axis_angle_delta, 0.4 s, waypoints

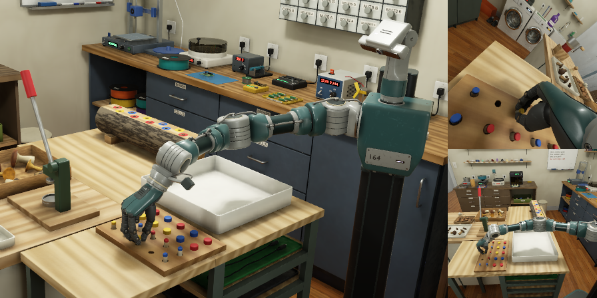R 690 -528 34, -2 0 -100, 82 -57 -1, 4, tips 15 37 124, 23 54 125, 7 57 125, -10 40 64, -21 39 57. Base. Camera 1940 121 800, -89 -31 -34, -35 93 6

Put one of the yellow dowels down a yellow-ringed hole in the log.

position: -0.4 -0.1 3.4; gripper: 0.0; thumb: 0.0 0.5 -0.2; index: 0.0 -0.3 -0.1; middle: -0.1 -0.3 -0.2; ring: 0.0 0.0 -0.5; little: 0.0 0.1 -0.3
base: 0.0 0.0 0.0
